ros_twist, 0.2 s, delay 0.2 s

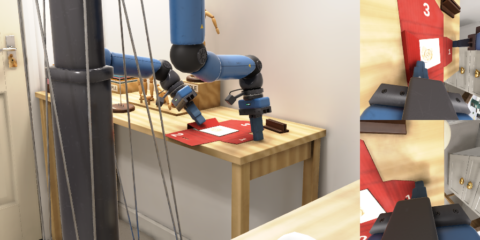R 365 -280 14, -7 -19 -98, -27 -94 20, 0. L 386 -50 31, 9 -65 -75, -51 -68 53, 0. Base. Camera -1030 -946 470, 80 55 -25, 57 -82 -2

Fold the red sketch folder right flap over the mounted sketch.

right_twist: {linear: {x: 0.001, y: 0.005, z: 0.008}, angular: {x: 0.00, y: 0.00, z: 0.00}}
right_gripper: {position: 0.000}
left_twist: {linear: {x: 0.000, y: 0.000, z: 0.000}, angular: {x: 0.00, y: 0.00, z: 0.00}}
left_gripper: {position: 0.000}
cmd_vel: {linear: {x: 0.000, y: 0.000}, angular: {z: 0.00}}
